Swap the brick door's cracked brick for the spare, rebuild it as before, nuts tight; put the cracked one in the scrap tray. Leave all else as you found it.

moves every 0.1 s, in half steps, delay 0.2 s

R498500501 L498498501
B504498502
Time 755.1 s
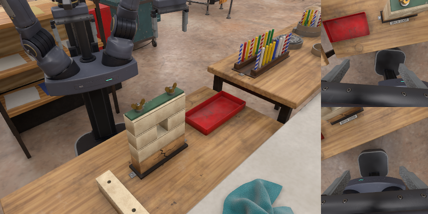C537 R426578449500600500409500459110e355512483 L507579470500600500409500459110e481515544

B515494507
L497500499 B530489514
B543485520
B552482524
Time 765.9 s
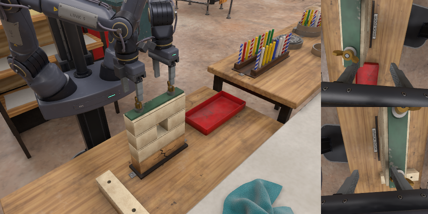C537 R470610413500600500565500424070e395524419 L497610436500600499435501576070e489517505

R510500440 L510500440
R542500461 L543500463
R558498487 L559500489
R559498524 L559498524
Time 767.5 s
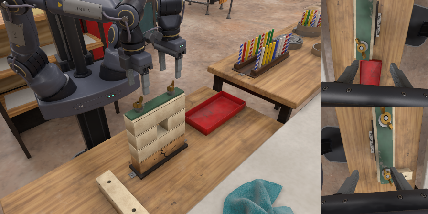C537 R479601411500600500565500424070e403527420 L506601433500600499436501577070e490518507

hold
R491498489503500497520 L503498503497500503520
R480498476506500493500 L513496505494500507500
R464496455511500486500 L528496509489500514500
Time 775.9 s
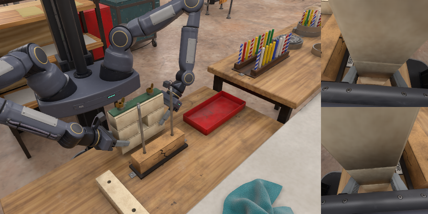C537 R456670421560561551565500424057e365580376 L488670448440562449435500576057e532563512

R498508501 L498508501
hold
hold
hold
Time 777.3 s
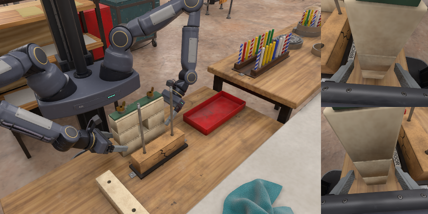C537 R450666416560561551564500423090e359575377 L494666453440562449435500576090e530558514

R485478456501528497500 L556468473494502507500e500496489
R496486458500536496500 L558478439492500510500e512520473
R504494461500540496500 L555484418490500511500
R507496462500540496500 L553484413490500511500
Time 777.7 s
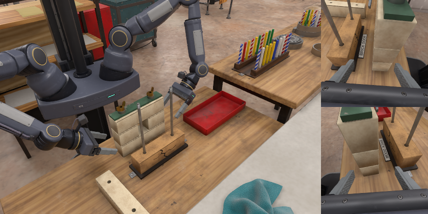C537 R446661407570560539549499413090e348572380 L505659448437557447436500577090e529556512

R508496464500540496500 L539486416491500509500
R507498466498540496500 L518490428494498507500
R506498464498540495500 L497494449495498504500
R505496463499540494500 L483498468
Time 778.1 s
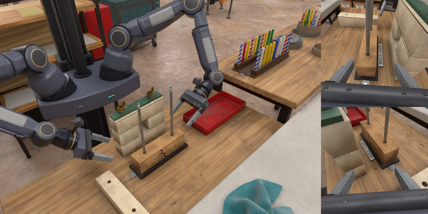C537 R448661399580558517522498403090e339580381 L513657431433550445436500577090e532563504

R505496463500540496500 L471506476
R505498463500540496500 L465512472
R504498465500540496500 L465520472
R503498463498540495500e483576510 L468526473
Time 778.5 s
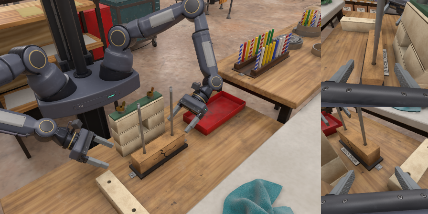C537 R449660391583555493493497400090e332592383 L508658425433549444435500576090e533566501

R502496466498540495500e490580511 L470530476
R501498464500540496500e499578512 L470532476
R501496464500540496500e510570508 L470530478
R501498462500540496500e519568509 L472528477
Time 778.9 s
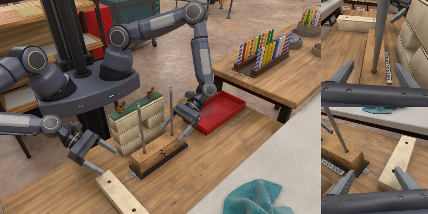C537 R450660383579552469465497406090e330608385 L502664419433549444435500576090e534571496

R501498464498540496500e525568506 L474524481
R501496464498540496500 L480518485500500500460
R499498468498538496500 L488510492500500500460
R498498470498534496500 L495504498500500500460
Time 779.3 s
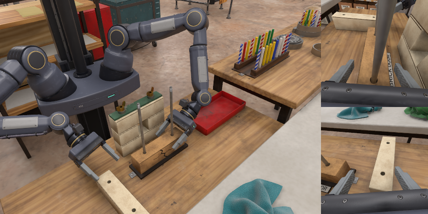C537 R450660375569550448440499420090e334621386 L497670415433549444435500576090e534577493

R499498478498526496500
R499498487499516498500e517524503 L501498502500500500460
L501498502500500500460
L499498503500500500460
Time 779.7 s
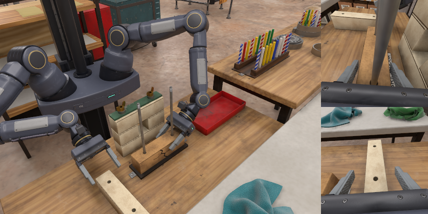C537 R450660370559549435426500433090e340628387 L496670414433549444435500576057e534577492

L499498503500500500490
R501498502 L498498501500500500490
L498498501500500500490
hold
R498498501
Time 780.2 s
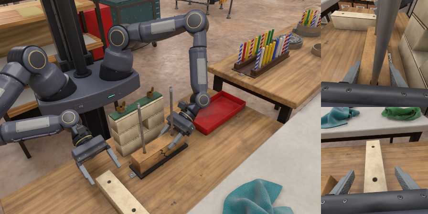C537 R450660370558549435426500433090e341628387 L496670414433549444435500576057e534577492

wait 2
R506504493 L499484503
R515512484 L498468501
R524524476501500497500 L499436498e486446504
R529534472 L498406501e480428509
R523540474 L499386503e473414519
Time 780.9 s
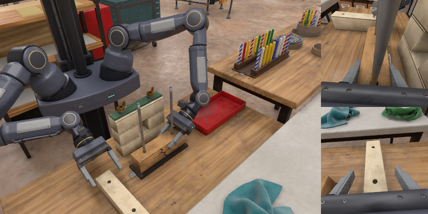C537 R452662368558549435426500433090e343629386 L496667414434550444435500576057e533571493

R516542482 L499380503e467412524
R508538490 L498378501
R505528496500500500460 L500378500
R501514497500500500460 L498378501
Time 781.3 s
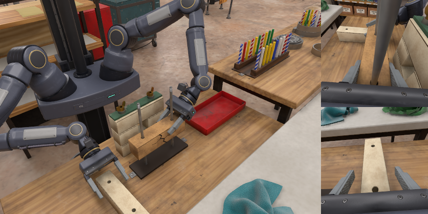C537 R457670363559548435426501433090e346633388 L497644415434550444435500576057e526552497

R500504500500500500460 L498376501
R498498501500500500460 L498378501
R498498501500500500460 L498380501
R498498501500500500460 L500386500
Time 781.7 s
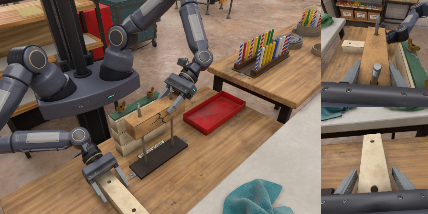C537 R457673362559548435426501433063e346634388 L496620415434550444435500576057e515537504

R498498501500500500490 L500400500
R500498500500500500490 L498426501
R500498500500500500490 L498450501
L498474501
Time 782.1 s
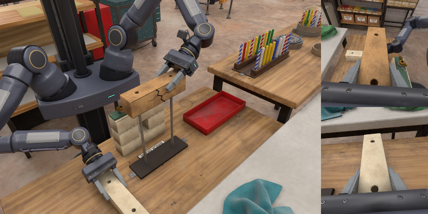C537 R457673362559548435426501433057e346634388 L497598415434550444435500576057e507528509

hold
R498498501
hold
hold
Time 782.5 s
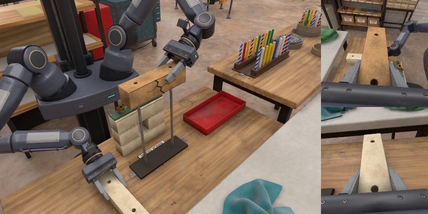C537 R457673362559548435426501433057e346634388 L497594414434550444435500576057e506527509

L499496503497500503500
hold
hold
hold
R500486500e500500500 L506486508
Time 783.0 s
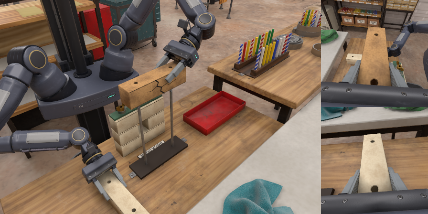C537 R457673362559548435426501433057e346634388 L497594414433549444435500576057e506527509

R500470500500500500500 L517478519
R501442502499494498500 L536466536
R500426504497486497500 L553456553498500501500
R501420506497476497500e470428478 L564450568
R501430506497466497500e460422485 L571452575
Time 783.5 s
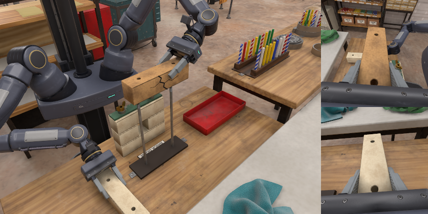C537 R458666362560550437428501431057e345626385 L502590419433549444436499576057e504526513

R501442506498462496500e460416490 L575458578
R498450505499462498500e468410493 L576466580501500497500
R499452507497462499500e475402494 L576496580507500490500
R499450507497462497500 L572530577513500485500
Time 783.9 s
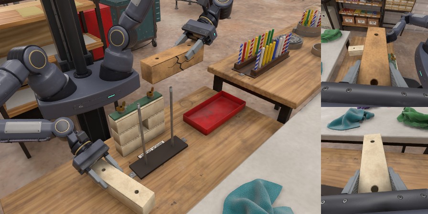C537 R458654363574549454447501415057e337607382 L517581434433549444436500577057e502525518

R499448507498462496500 L564566570518498481500
R497442508499462498500 L556588560520500476500
R496434511499462498500 L551600554522500475500
R497428512498462496500 L547600551522500475500
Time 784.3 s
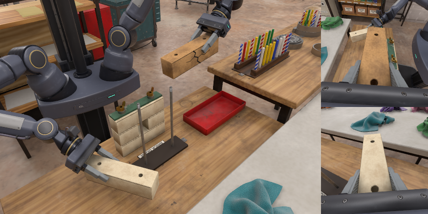C537 R458644365584549477473501404057e337581382 L532590449441563450435500576057e505527519

R498420514498462496500 L547598551522500475500
R495408518498462496500 L548598553523500472500
R494394520499462498500 L547596551521500473500
R494388520501464497500 L545596552522500475500
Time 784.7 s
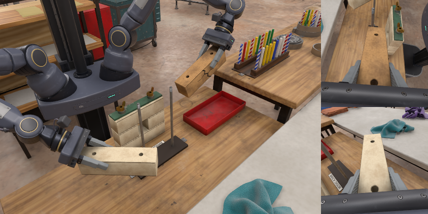C537 R458629367587548501501500400057e344555388 L542611459455581462436500576057e508530517

R494382520501464497500 L540600545519500478500
R497386523501464497500 L531600534516500482500
R508394532501466497500 L516594521508500490500
R522408545500468496500 L506582508
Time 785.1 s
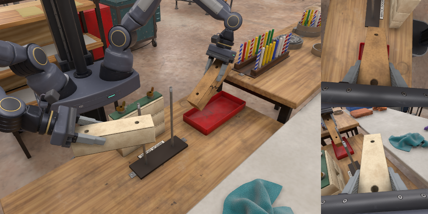C537 R456607372584549525528501404057e349541396 L552633469471592475435500576057e514535515

R545434561500472496500 L500564504500500500500
R562464575501476497500 L502544504
R575484583501480497500 L513534514
R577492584501482497500 L525534526
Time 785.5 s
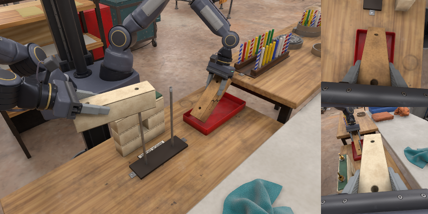C537 R463591382576549543549500413057e356538397 L554650470474594478436500576057e520542513

R577496582501484497500 L535546534
R573496579503484497500e568510491 L540560539
R559502563501488497500e558512493 L535568534
R542508545501490497500e544514491 L526570528
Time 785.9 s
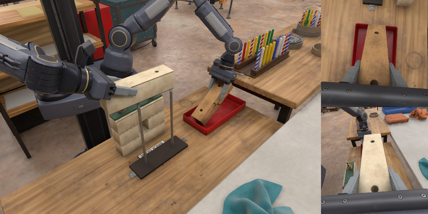C537 R480590399570549552560500420057e369540394 L559657475470592475436500576057e526550515

R520514524 L517564519
R503516507 L513550514
R496512500 L506534508
L502530505507500492525
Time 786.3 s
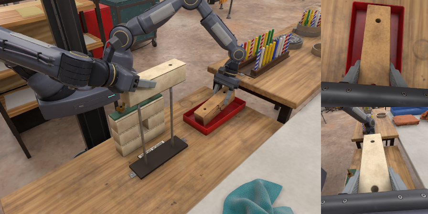C537 R488593407567549556565500424057e376542393 L565669480470592475436500577057e531560516

L500518504
R496494500
R496494500503500497500
hold
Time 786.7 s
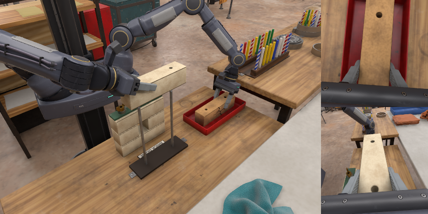C537 R488595407567549556564500424057e376542393 L566675481472593476436500577061e532562515

hold
hold
hold
R496500502502500499500 L498484501
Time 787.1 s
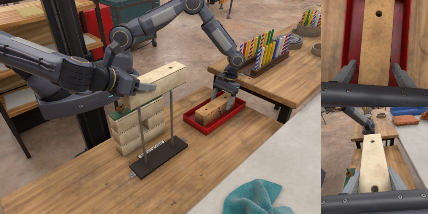C537 R488595407567548557564500423057e375543392 L566675481474594478436500577082e532562514

R495506502 L497468499
R495514502 L497444499
R496518502 L497432499
R496520502 L498438501e480462496
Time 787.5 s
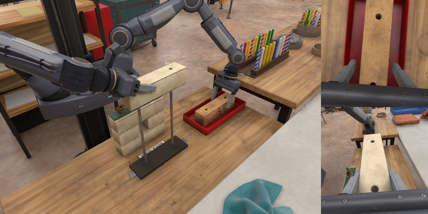C537 R488597407567548557564500423057e376543392 L566669481474594478436500577082e530558515

R496522502 L498456501
R497520499 L496478502
R497514499
R496506502
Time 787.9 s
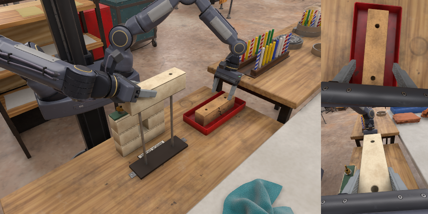C537 R488602407567548557564500423057e376546390 L566660481474594478436500577082e527551514

L498498501
hold
hold
hold
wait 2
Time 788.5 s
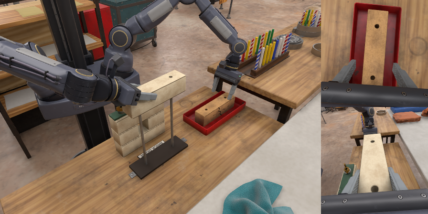C537 R488603407567548557564501424057e376547390 L566660481474594478436500577082e527551515

R497494499
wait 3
R496508502 L486496498498500501508
R496526502 L472496491495500504500
R496556500 L445496481493500508500
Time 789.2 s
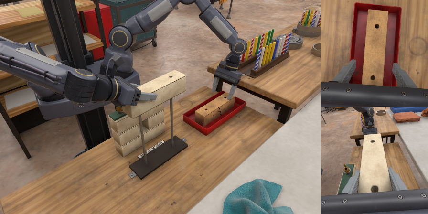C537 R488604407567548557564500424057e377547389 L565660481473594478436500577082e527551515

R497580499 L424494473488500512500
R496600500 L406492468485500516500
R496608502 L398492465484500518500
R496614502 L390492462483500521500
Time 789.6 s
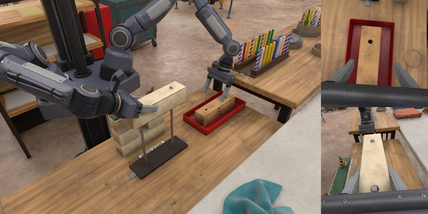C537 R488620407567548557564500423057e379556384 L551659476466589471436500577090e525548517

R496610502 L392492461485500520500
R496612500 L390492462485500520500
R496612500 L389492463482500519500
R497604499 L393492463482500519500
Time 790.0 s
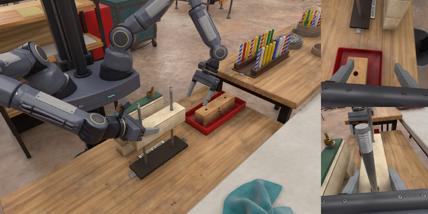C537 R488645407567548557564501424057e382574378 L529658468454580462436500576090e523546520

R496598502 L393492463482500519500
R498576501 L401490466484500518500
R496550500e514536502 L415492473487500515500e510516502
R497530499e510518502 L435494479490500511500
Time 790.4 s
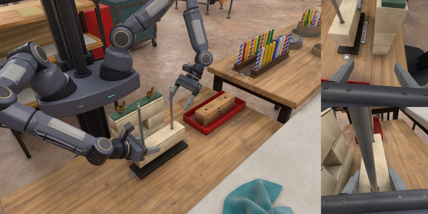C537 R488666407567548557565501424057e385591376 L508657460444568453435500576090e524548523

R499516503500500500533e507514501 L461496487494500507500
R498506501e499512498 L480496496497500503500
Re500508500
hold
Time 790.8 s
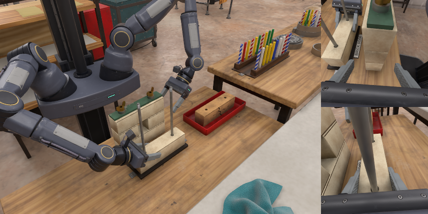C537 R488670407567548557564500423057e387593377 L498656457440562449435500576090e525550523

hold
hold
hold
L497498499
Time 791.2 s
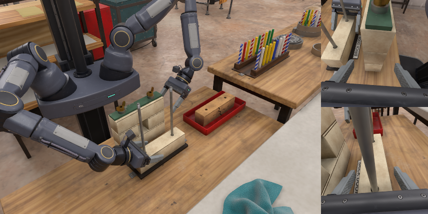C537 R488670407567548557564500424090e387593377 L498656457440562449435500576090e525550523

hold
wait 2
R490494493 L491508495
R481482487 L481520487
R466462474500500500500 L466536474
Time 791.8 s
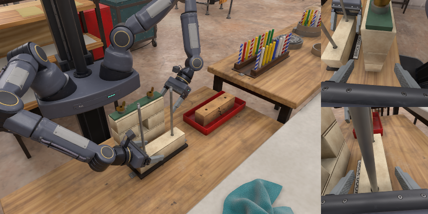C537 R487670407567548557564500424090e386593377 L498656457440562449435500576090e526551523

R452444462 L458546466
R442434454 L462550469
R434432451 L470548476500500500500
R425448466 L480540485
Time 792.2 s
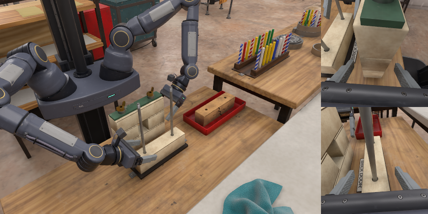C537 R478660399567548556564500423090e377584376 L490666451440562450436500577090e532561519

R415472486 L487530491500500500460
R405496508498498501500 L491516495500500500460
R400514528497498503500 L496504500500500500460
R415528554493498510500 L498498501500498500460
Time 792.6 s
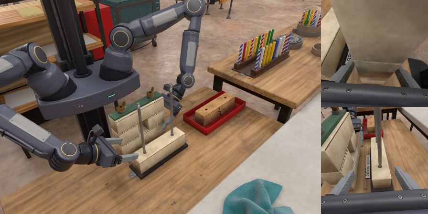C537 R461654395567549556564500423090e362576377 L487672448439562450436500577086e535569516

R436540571489500514500 L501498502500498500460
R462544576487500515500 L499500503500500500460
R487542568490498511500 L499500503500500500490
R509538553494498507500 L499500503500500500490
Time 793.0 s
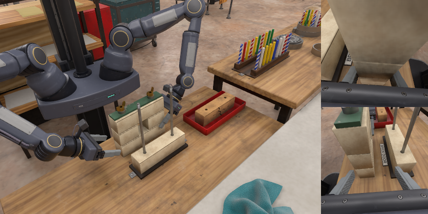C537 R448661408562558553564500423090e355572378 L487672448440562449435500576057e535569517

R523532540497500503500 L499500503500500500490
R531532534
R530530528
R526526523
